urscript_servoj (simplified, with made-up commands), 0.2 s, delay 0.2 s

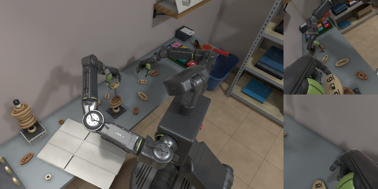R joints 59 93 -64 109 99 -44 20, 433 -389 75, -1 37 -93, 100 0 -1, 35, tips 15 12 124, 15 82 125, 6 43 75, -10 40 66, -22 39 60. L joints 98 8 -69 63 121 -92 -38, 445 -58 250, -18 4 -98, 26 97 -1, 39, tips 15 -10 124, 14 -84 125, 6 -45 63, -10 -43 56, -22 -41 51. Torso joints 293. Base. Camera -46 650 1123, 27 -61 -74, -88 -47 6
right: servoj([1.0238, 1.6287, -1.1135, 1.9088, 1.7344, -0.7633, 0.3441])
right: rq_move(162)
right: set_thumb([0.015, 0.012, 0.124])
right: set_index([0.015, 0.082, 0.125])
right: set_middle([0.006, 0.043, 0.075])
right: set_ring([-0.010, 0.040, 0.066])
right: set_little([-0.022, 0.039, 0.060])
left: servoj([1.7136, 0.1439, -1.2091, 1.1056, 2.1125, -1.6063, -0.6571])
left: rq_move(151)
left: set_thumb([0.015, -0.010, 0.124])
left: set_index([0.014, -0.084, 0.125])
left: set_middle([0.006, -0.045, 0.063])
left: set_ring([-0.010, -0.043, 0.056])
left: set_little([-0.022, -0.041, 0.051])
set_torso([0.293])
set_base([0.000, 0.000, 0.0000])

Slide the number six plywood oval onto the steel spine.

right: rq_move(160)
right: set_middle([0.006, 0.044, 0.075])
right: set_little([-0.021, 0.039, 0.060])
left: servoj([1.6833, 0.1354, -1.2447, 1.0829, 2.1346, -1.6008, -0.6722])
left: rq_move(192)
left: set_thumb([0.016, -0.021, 0.123])
left: set_index([0.016, -0.071, 0.124])
left: set_ring([-0.010, -0.044, 0.056])
left: set_little([-0.021, -0.041, 0.051])
set_base([0.000, 0.000, 0.0001])
